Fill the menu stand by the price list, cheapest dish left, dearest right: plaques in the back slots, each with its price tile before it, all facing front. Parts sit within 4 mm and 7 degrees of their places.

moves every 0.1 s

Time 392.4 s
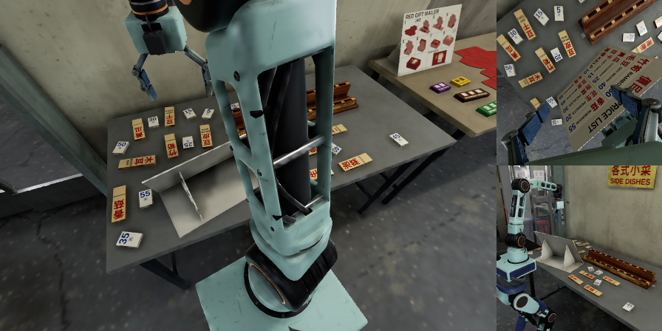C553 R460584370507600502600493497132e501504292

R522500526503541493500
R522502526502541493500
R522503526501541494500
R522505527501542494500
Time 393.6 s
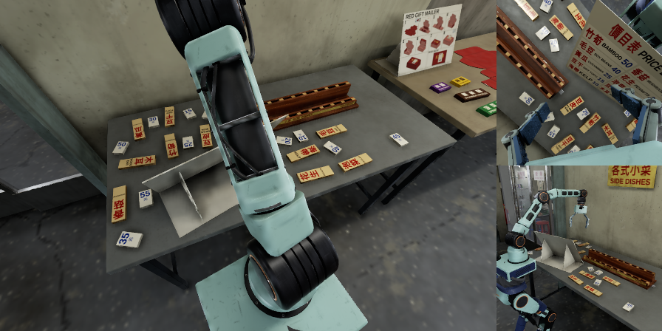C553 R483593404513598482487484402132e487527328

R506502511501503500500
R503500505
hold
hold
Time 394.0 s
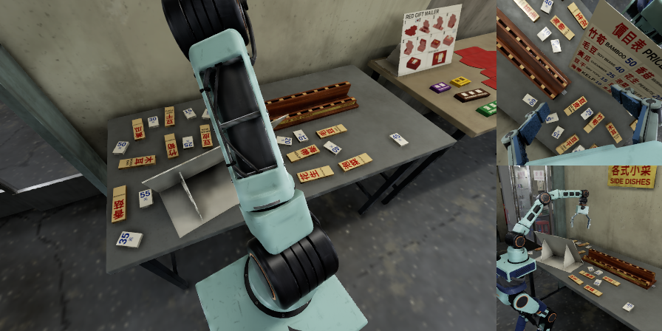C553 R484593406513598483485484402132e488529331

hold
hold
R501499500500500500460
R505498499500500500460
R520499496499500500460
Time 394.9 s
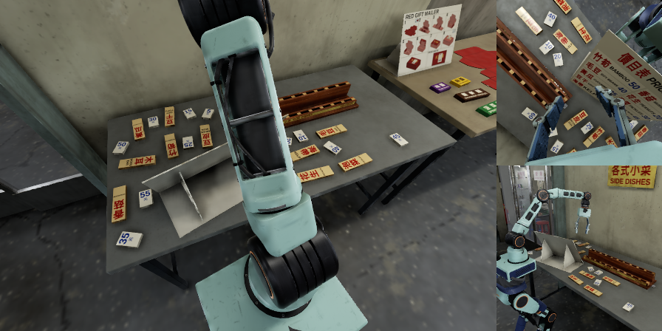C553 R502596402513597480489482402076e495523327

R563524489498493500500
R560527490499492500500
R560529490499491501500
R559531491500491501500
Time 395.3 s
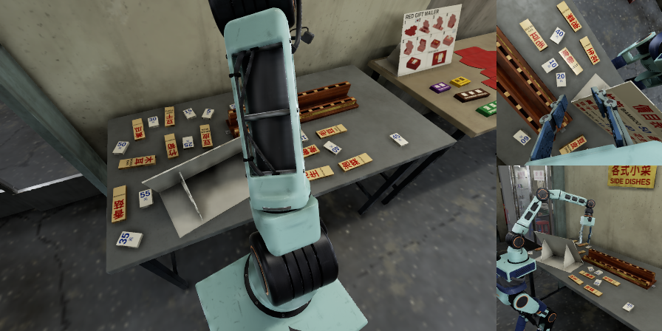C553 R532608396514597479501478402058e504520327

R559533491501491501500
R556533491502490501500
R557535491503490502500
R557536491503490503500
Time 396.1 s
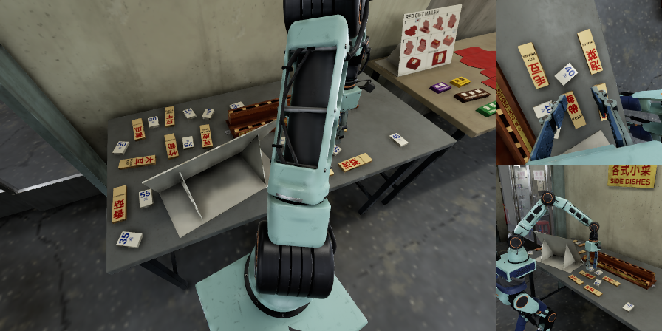C553 R581639386509599490531488406058e528525333

R556534484506493505500
R554532483506496505500
R549528483505498505500
R536521486504499504500
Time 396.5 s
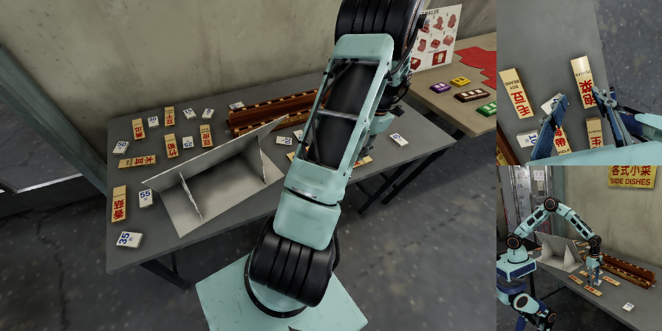C553 R604653379501600498538498408058e549532333

R519513493
R507506497
R502503499
hold
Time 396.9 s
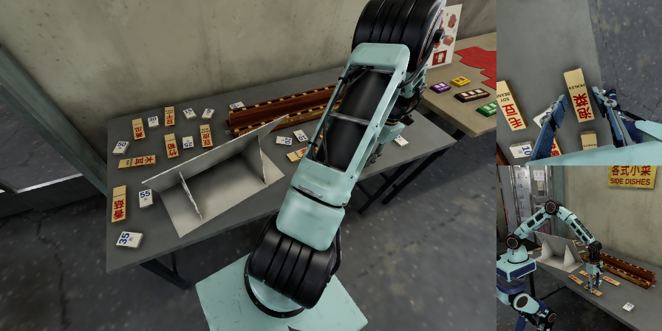C553 R609657376500600500538500408058e554534332

R500500500500500500500
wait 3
R499501500
R499503500
R499505500
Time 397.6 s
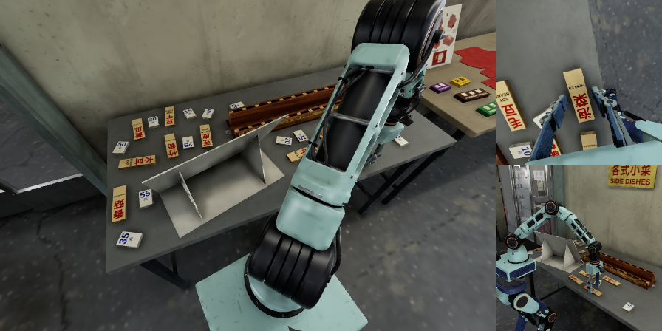C553 R609657376500600500538500408058e554534333

R499506500
R499506500
R500506500
R500506500
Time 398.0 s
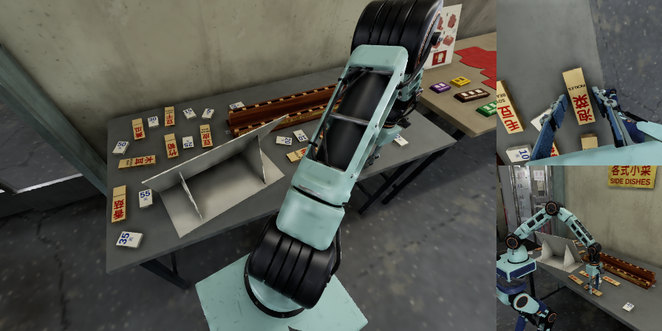C553 R609660376500600500538500408058e554535333

R500506500
R500506500
R500506500
R500505500
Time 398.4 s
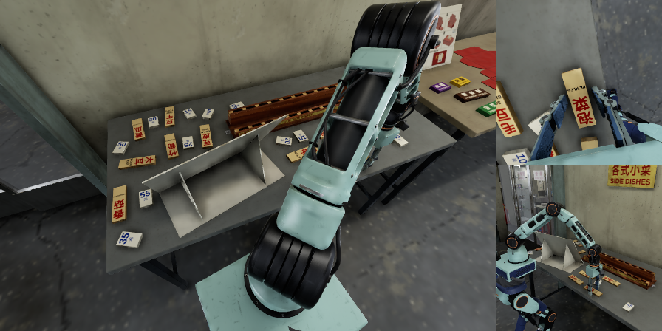C553 R609662377500600500538500408059e555537334

R500500500
hold
hold
hold
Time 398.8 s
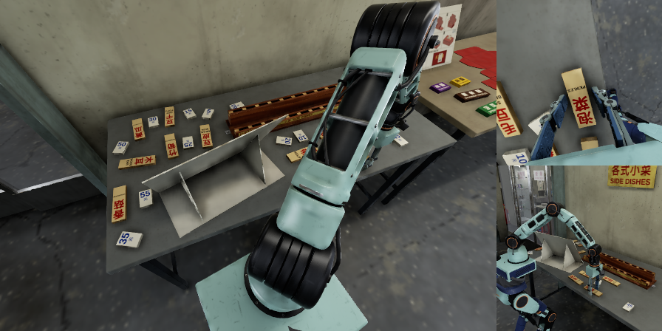C553 R609662376500600500538500408058e555537334

hold
hold
R500500500500500500471
hold
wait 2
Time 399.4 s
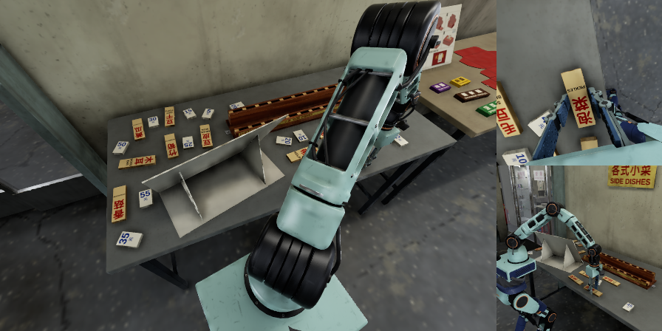C553 R609662376500600500538500408045e555537334

hold
hold
hold
hold
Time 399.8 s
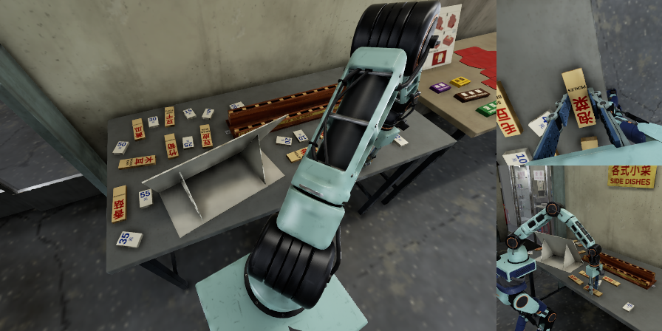C553 R609662376500600500538500408041e555537334

R500497500
R500493500
R500486500
R497481503500502502500
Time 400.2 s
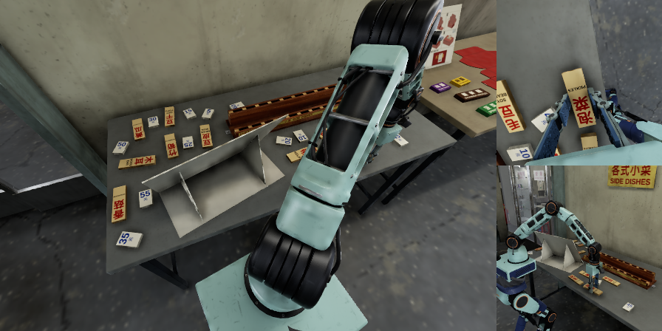C553 R609659376500600500538500408041e554535333

R486475514501511510500
R474472526501520519500
R465473535502526524500
R459474540504528527500
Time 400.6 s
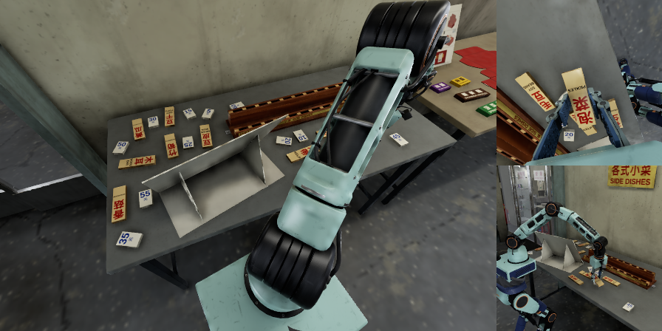C553 R597647388474596507507509401041e556536332

R457475542506528528500
R457475544507527527500
R458476545508526526500
R458478545510525526500
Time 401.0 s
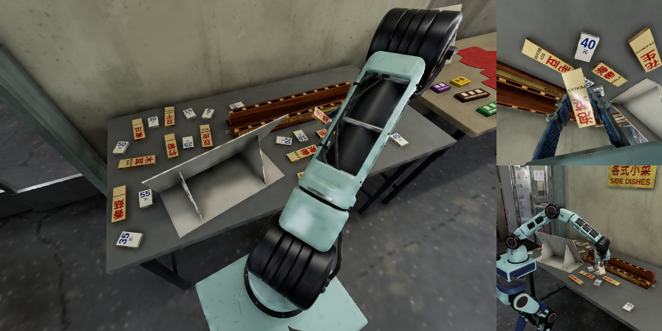C553 R579636407447579532464513408041e560538331

R459478546512525526500
R460479548512524525500
R461480549513524524500
R463482550514525523500
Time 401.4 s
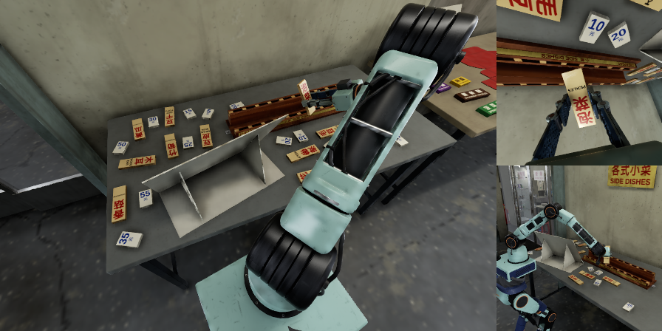C553 R562628428441549564430509429041e562537329

R467485549515525522500
R472489546514524520500
R478496542511522516500
R484502536508519512500
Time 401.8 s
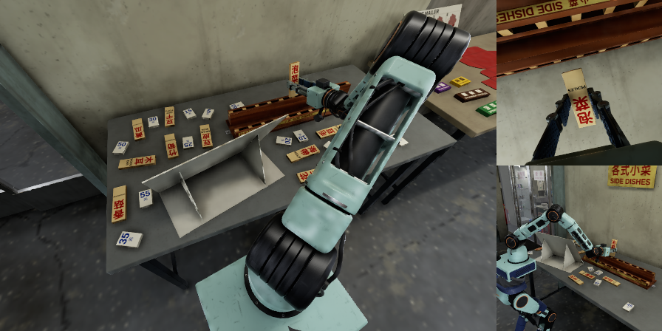C553 R551624447457521588410499457041e564540331

R491507525504513507500
R495510514501507504500
R498507506
R499504502500501500500
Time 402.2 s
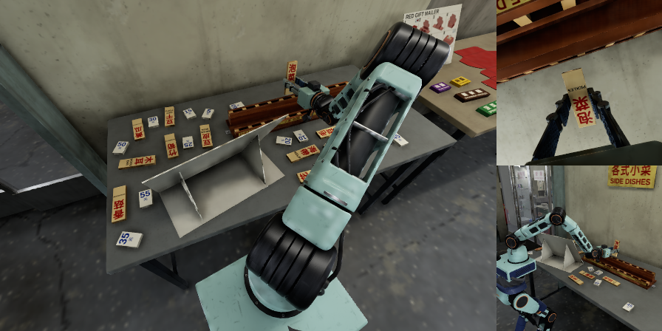C553 R549627453465517592406495465041e563545335

hold
hold
hold
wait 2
R499507501
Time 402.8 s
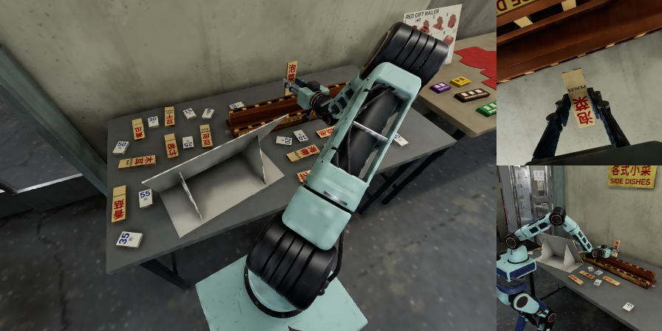C553 R549627453465517592406495465041e563545335

R499514501499500501500
R499515501
R500511501
R500507504
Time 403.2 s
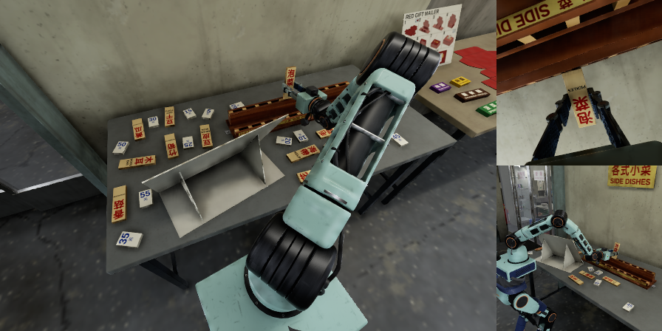C553 R548633453465518592406494465041e564550337

R501504506501500500500
R502504502504500499500
R501503497509500499500
R501506496511500500500
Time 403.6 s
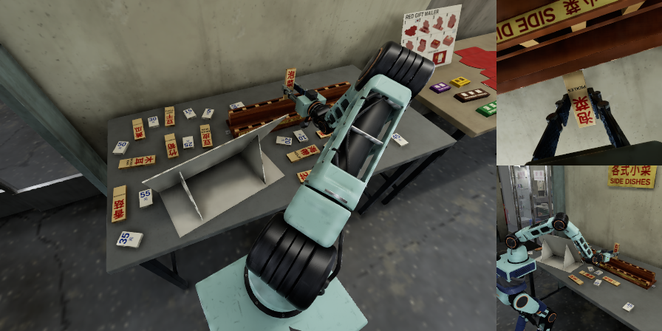C553 R549635454465511593406498465041e566554339

R501508495510500501500
R501508495507500501500
R501507496505500501500
R500505498503500501500
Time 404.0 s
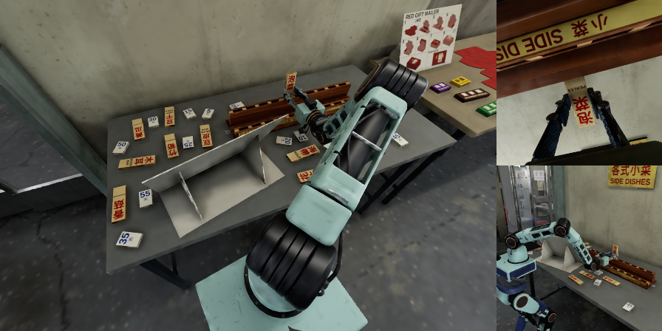C553 R549638452464501593407500464041e569562340

R500505499
hold
hold
R500500500500500500510
R500500500500500500506
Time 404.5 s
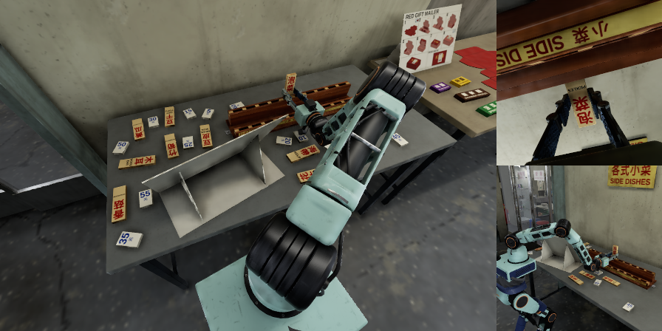C553 R549639452465500593407500465041e569563340

hold
hold
R501500498
R502500495
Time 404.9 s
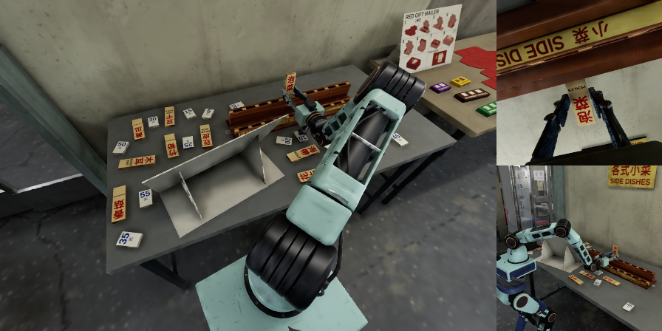C553 R549639451465500593407499465047e569563340

R504500489
R507500482
R508498477
R505494476
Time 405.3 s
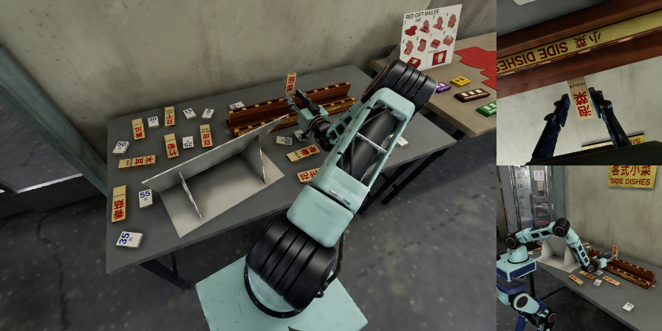C553 R551638444465500594406500465047e572560337

R491491477497495496500
R471487478493488491500
R450487480490480487512
R437491483487473483500
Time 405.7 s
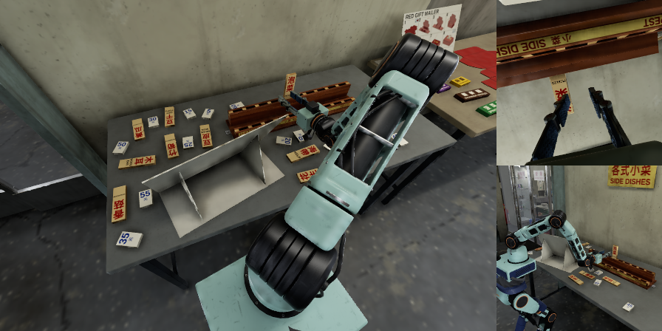C553 R540633435451513586414506450047e567547334

R433497485485469479500
R432500486486468476500
R432502487489467474500
R435504488491467473500
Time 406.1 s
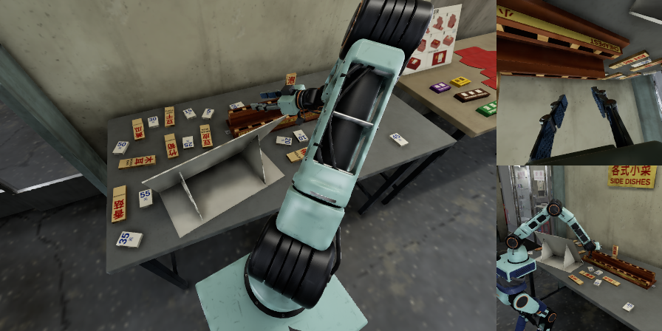C553 R511633429429548551450516415059e547534336

R438505489494468473500
R440505491497469473500
R443506493500469474500
R446507495503470475500
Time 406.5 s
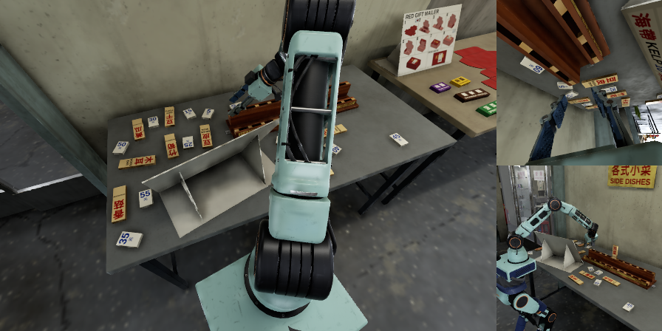C553 R486635425438577515502521402059e523533341

R448508496505470476500
R448508498508470476500
R448509501510470477500
R446509503513469478500
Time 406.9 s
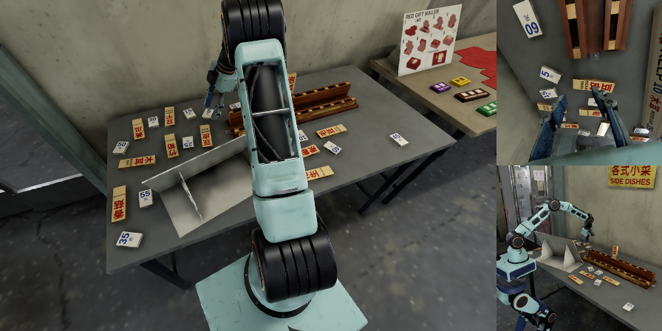C553 R463639425466594502552521417059e500538343

R445509504515468480500
R443509506518467482500
R440511508520466483500
R437512509522465485500
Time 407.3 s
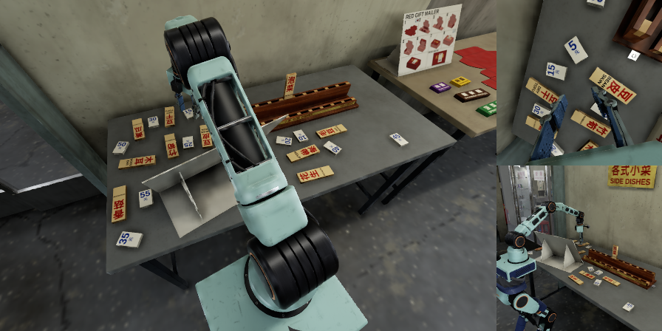C553 R439643428490598515590515458059e478546340

R435513509523464489500
R436513508523465492500
R438516507520467494500
R440519504516470495500
